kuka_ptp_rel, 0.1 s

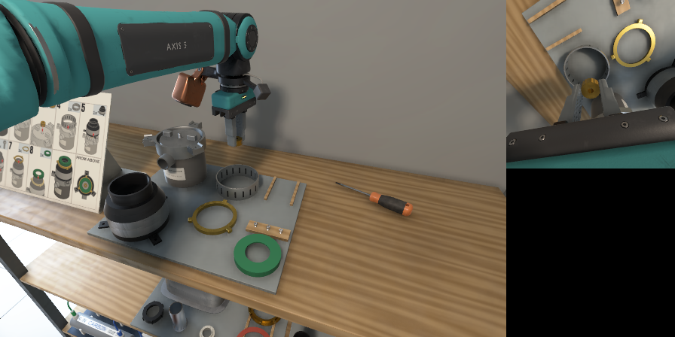R joints 12 15 78 0 87 -87, 796 -161 173, 0 0 -100, -96 27 0, 27. Base. Camera 257 -358 461, 80 23 -55, 28 -96 0

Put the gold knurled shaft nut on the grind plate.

PTP_REL {A1 -1.61, A2 0.00, A3 -0.33, A4 -0.03, A5 0.35, A6 1.32}
GRIP(17.3)
